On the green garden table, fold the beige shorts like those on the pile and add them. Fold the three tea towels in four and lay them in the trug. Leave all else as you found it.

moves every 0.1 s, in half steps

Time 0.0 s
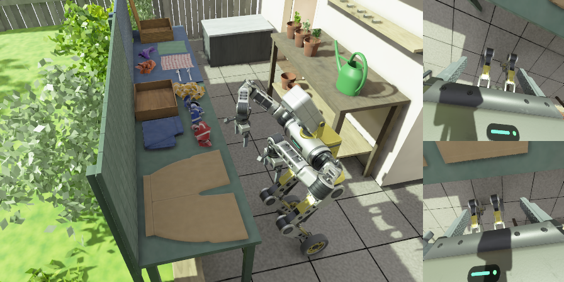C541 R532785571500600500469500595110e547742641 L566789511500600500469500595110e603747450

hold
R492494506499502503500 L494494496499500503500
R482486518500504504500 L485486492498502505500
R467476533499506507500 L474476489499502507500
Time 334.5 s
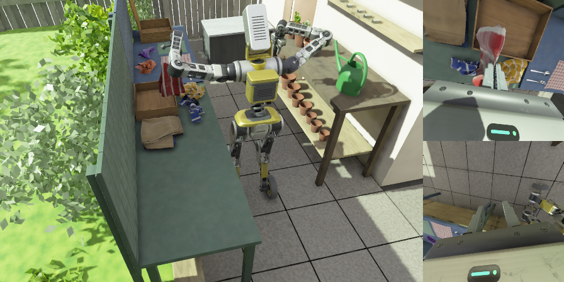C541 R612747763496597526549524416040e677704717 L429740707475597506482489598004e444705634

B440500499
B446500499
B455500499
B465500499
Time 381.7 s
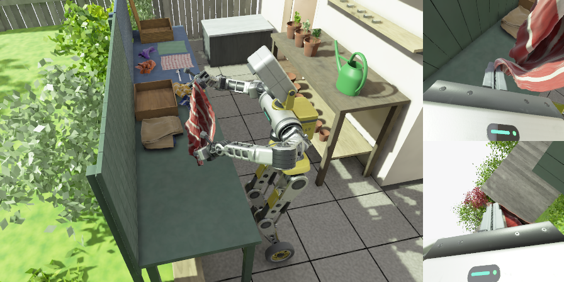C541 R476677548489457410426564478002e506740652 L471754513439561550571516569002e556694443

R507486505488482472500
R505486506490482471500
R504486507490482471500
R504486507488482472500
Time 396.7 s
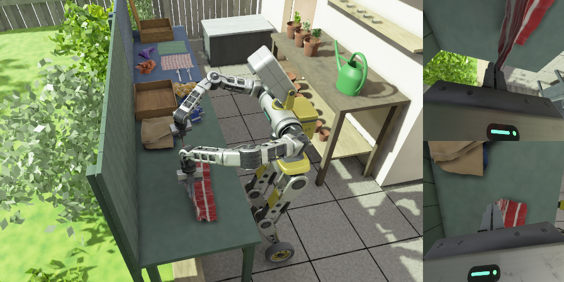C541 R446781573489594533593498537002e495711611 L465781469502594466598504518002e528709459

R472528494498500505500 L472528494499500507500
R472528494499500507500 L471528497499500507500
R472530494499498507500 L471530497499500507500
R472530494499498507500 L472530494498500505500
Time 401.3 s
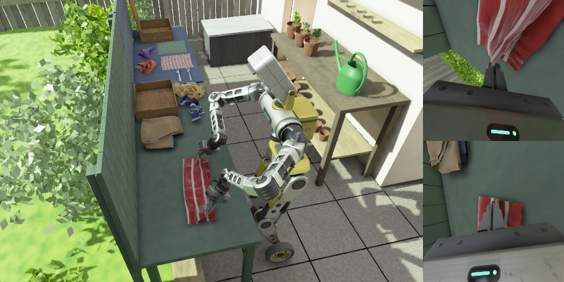C541 R472814574442577528581549531002e500757629 L483814469449576460581558509002e544734439

R516528501498500510500e521542505 L516530501500500509500
R514530502e520538503 L514530502499500507500
R512526501500500504500e517530502 L510524502
R507518501500500504500e512522501 L507516501499500503500
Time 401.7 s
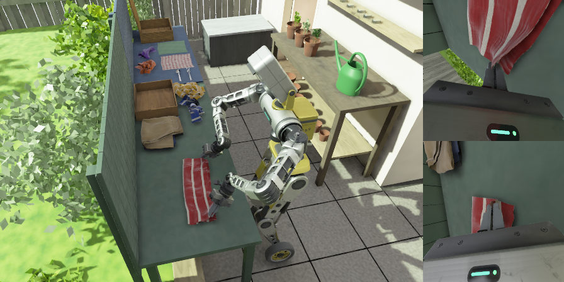C541 R475820575438574528578554531002e505765630 L486820469446574460578562509002e545738439

L503508501
hold
R500500500
L500500500
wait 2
R502502499 L502502499
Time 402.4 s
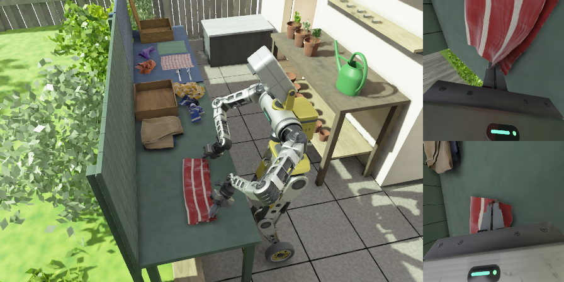C541 R475821575438573528578554531002e505766630 L487821469445573460577563509002e545739439

R503504496e509514500 L502504499
R504508495e513520500 L503508496
R507510496e513520498 L503510496501502502500
R507508496e511518499 L503510496
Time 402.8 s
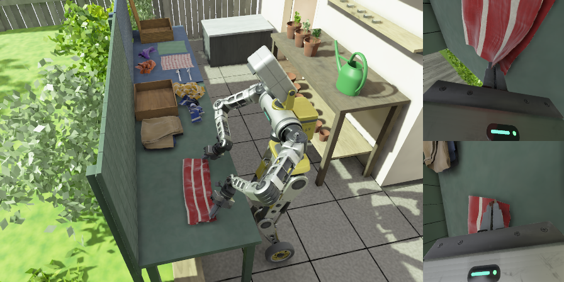C541 R476822574438573528578554531002e507770630 L487822469445573460577563508002e545740439

R504506495498500501513e511516499 L503506496500500500513e509512495
R498500496e509512500 L499500498
R494496496500500500516e508510498 L495496498498500501511
R494496496e506508499 L493494499
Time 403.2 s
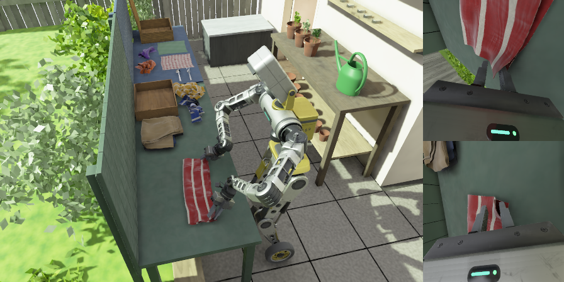C541 R476823573438573528578555531026e509773629 L487823468445573460577563508027e546741439

R494496496e506508499 L493494499
L496496500
R500498500 L500498500
R510496502 L513496503
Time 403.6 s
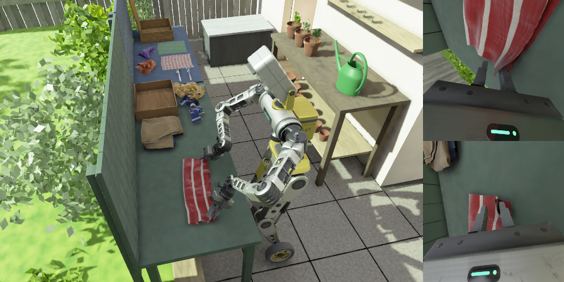C541 R476822573438573528578555531026e510774629 L486822468444573460577563508027e546741439

R522494504 L524494503502500499500
R534492505498498492500 L533492503505502493500
R540488504496496484500 L538488503508504485500
R540476504494494480500 L540478504508506480500
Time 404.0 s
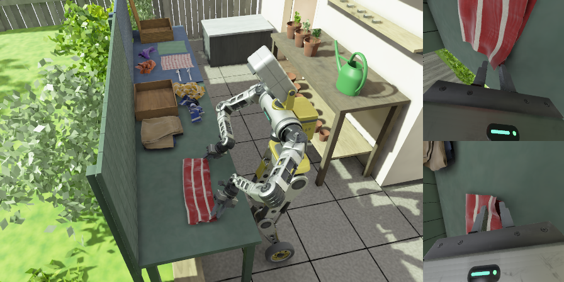C541 R482820574442577526580551531026e511774631 L493820469448577463581559509027e550739436

R540466504495494478500 L539466502510506479500
R530454502492494475500e491480518 L530454502513506477500
R519446502492494475500e488474520 L521446501513506477500
R508442503490494476500e490474516 L510442502513506477500
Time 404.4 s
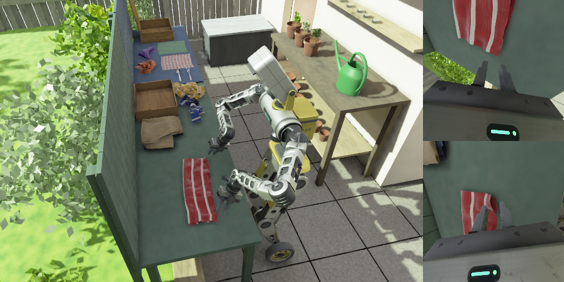C541 R489811574455587518587538533026e510771636 L500811470460587472589544509027e558731431

R503446501491496478500e491476514 L503448501514506479500
R500466500494498485500 L500468500509502486500
L500490500504500495500
hold
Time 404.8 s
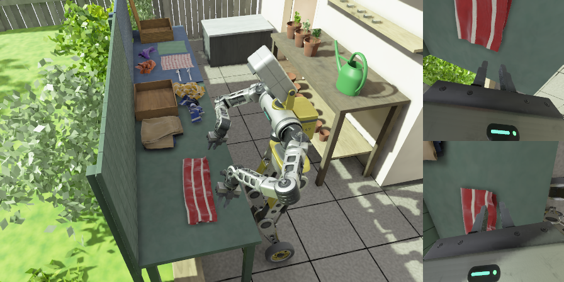C541 R489803574465593514590529533026e509767637 L500803470468593479593534510027e562727430

L500500500500500500500
B500500499
B500500489
B500500472
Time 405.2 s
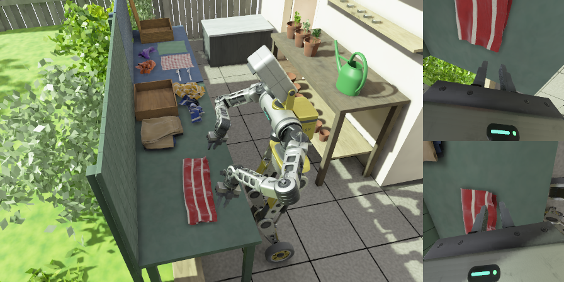C541 R489803575465593514590529532026e510767638 L499803471468593480594534509027e560727430

L498500501 B500500455
R499500503 B500500445
R501500502 L499500503 B500500445
B500500454
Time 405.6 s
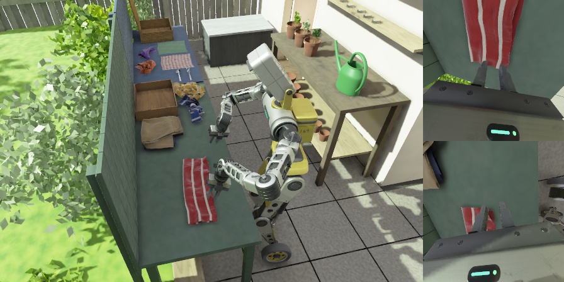C541 R493803590467593519594529518026e523767649 L487803485465593485594534495027e541727436

L500500500 B500500470
hold
R499500498 L501500497
hold
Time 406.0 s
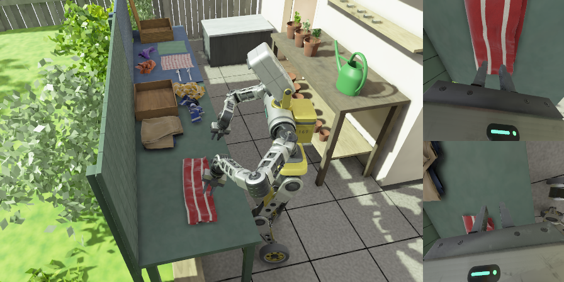C541 R495803595468593521595529513026e528767653 L483803491465593487593534490027e535727439

hold
R500500500
hold
hold
R501498502500496500514 L499500503502494499518
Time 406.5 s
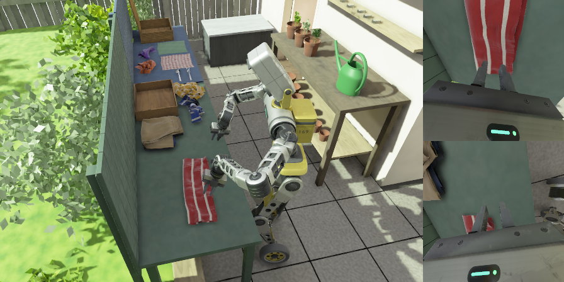C541 R495803595468592521595529513026e528767652 L484803491464593487593534490027e535727439

R501494506499494498500 L499500507504486498500
R504490512499490498500 L500500513505478497500
R505488513499486498500 L500500518507474496500
R505488518500486496500 L498500523509472495500
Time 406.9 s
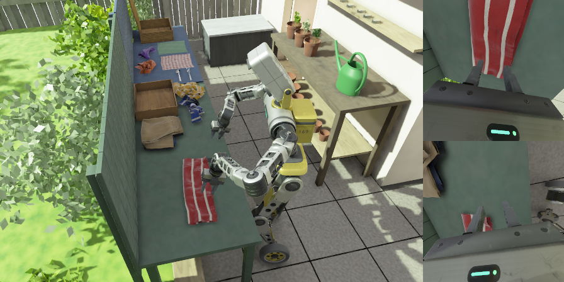C541 R496801597468593518594528520040e529766656 L483803493468594485594533505045e532727441

R505486518500486496500 L498500526510470497500
R505486518498484496500 L496500527508470498500
R506486520498484496500 L495500530507470496500
R505486522498486496500 L495500534509470495500
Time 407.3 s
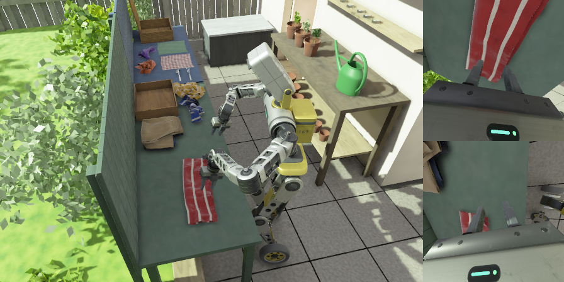C541 R497798601469594514592526531040e532762662 L483803499474595485591529528045e526727446

R503484523500486496500 L494500537509470495500
R505484522500484496500 L492500538509470495500
R506484524499484498500 L493502539509470495500e471500531
R507484526499486498500 L492500542508472498500e470496533
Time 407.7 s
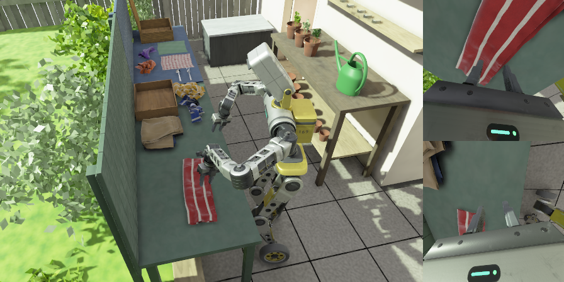C541 R498795606470595510588524541040e537758668 L481803507481597486583524550045e519728452

R507482526498486496500 L492500545508472498500
R505482527498486496500 L492500545509470495500
R506484529500486496500 L490502546509470495500
R506482529500486496500 L489500548510470497500
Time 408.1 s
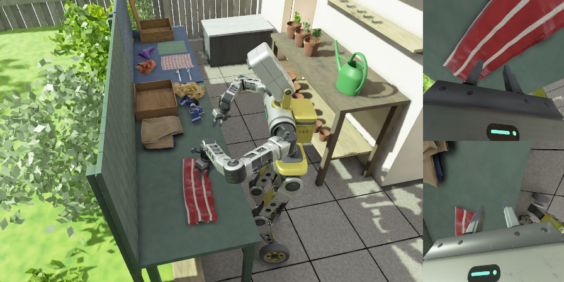C541 R499791612471596506584522550040e542753674 L479803517486598488571518568045e513729460

R506482529498484496500 L490500550508470498500
R506482529499484498500 L490500550507472496500
R507482530499486498500 L491500552509472495500
R506480533501490497500 L487500554508470498500
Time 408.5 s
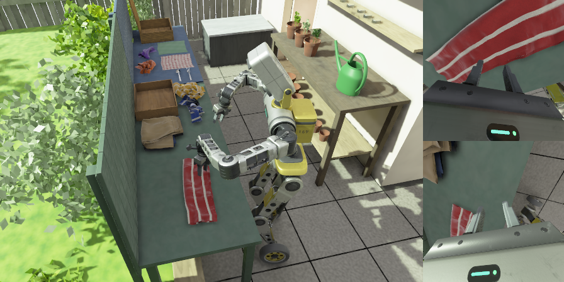C541 R501787618473596502578521559040e550748679 L477803528491599491554512583045e508731468

R506478538501492497500 L485502559505470497500
R507474544 L483506567501472497500e475508565
R507472548 L480508571499474498500e474506576
R508472550e551462521 L479508574500474500500e479508576
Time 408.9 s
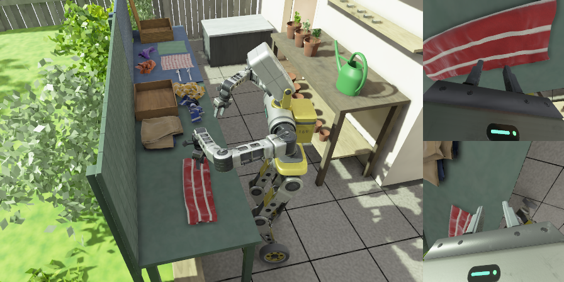C541 R502782627474597501576520562040e558741684 L473805542495599491535510593045e503733482

R507474548 L481512573500476500500e484512578
R506474546 L481514573500476500500
R507478544 L480518571499476498500
R505478540 L480520571499476498500
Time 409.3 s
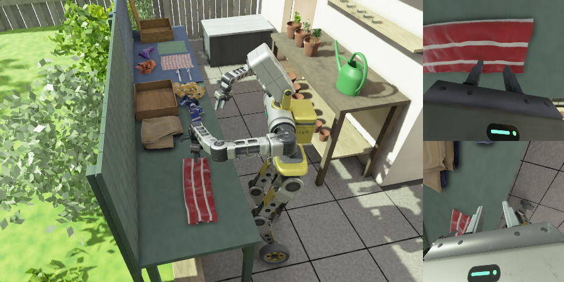C541 R503776638474597501576520562040e568734687 L469807558498599490517510598045e500737500

R506482533 L482526570500476500500
R503488523 L486536564500478500500
R502494513 L487542554500482500500
R500498504 L490542537
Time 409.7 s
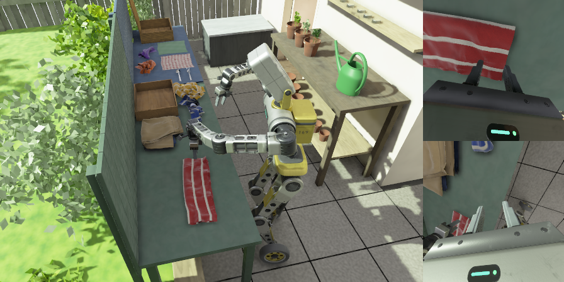C541 R504773643474597501576520562040e573731688 L466815572501599489501511599045e503743518

L493536522501498502500
L497522508
hold
hold
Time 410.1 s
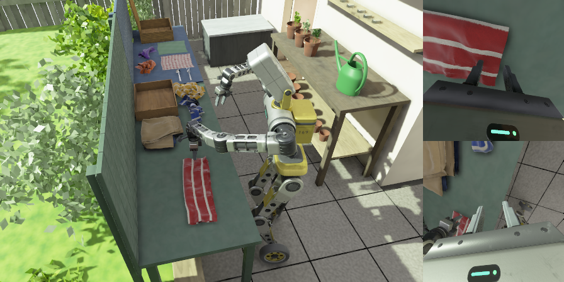C541 R504773643474597501576520562040e573731688 L465820574500599490500510599045e505746523

hold
L500504500
L500510500500498500500
L501516502
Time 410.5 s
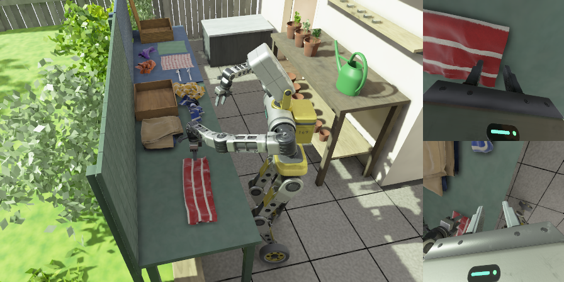C541 R504773643474597501576520562040e573731688 L465821574500599490499510599045e505747523

L501518502500498500500
L501520502
L500522500500498500500e508506512
L500518500
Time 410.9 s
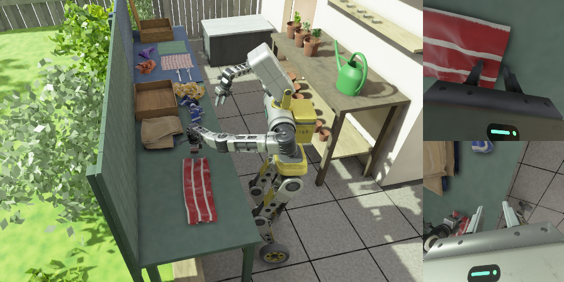C541 R504773643474597501576520562040e573731688 L465825575500599490498510599045e506749525

L501512502
hold
hold
hold
L499502498
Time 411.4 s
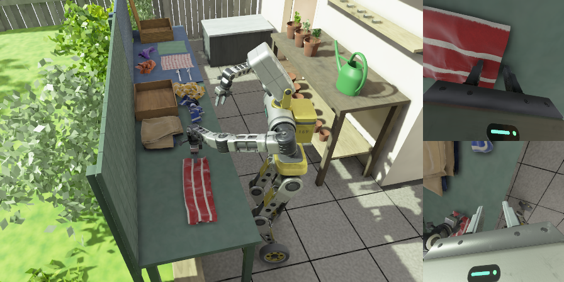C541 R504773643474597501576520562040e574730688 L465827575500599490498510599045e507750526

L499506498
L499508498
L500508500
L500508500
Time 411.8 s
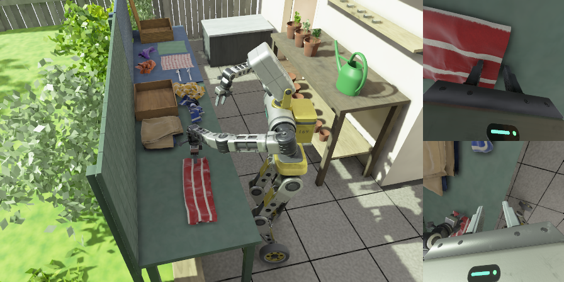C541 R504773643474597501576520562040e574730688 L465827575500599490498510599044e507750527

hold
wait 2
L499508498498500501495
L500508496
L501506493497500499495
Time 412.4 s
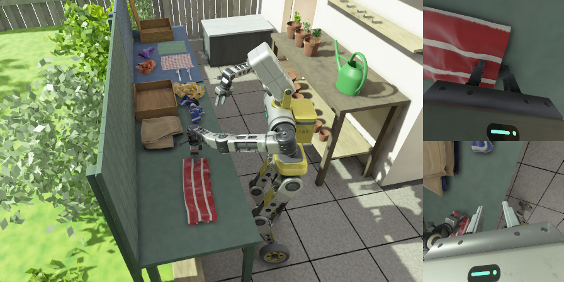C541 R504773643474597501576520562040e574730688 L465827575500600490498510599033e507750526

L500506491
L502506490500500500495
L501506488
L501506488497500499494
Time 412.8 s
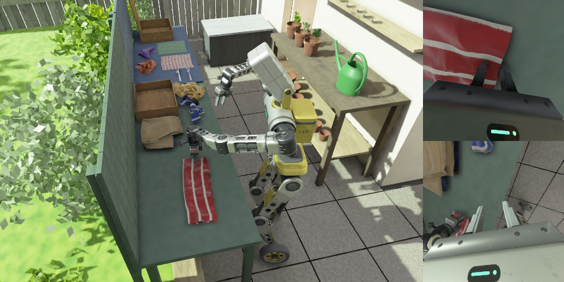C541 R504773643474597501576520562040e574730688 L465828574500600491498509600023e506750524

L500506487
L500506487497498499495
L500506487
L500506487498500501494
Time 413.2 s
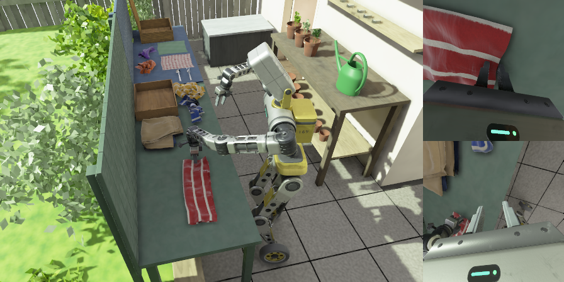C541 R504773643474597501576520562040e574730688 L465828572500600491498509600015e506750523

L500506487
L501506488497500499493
L502506490497500499493
L504510494
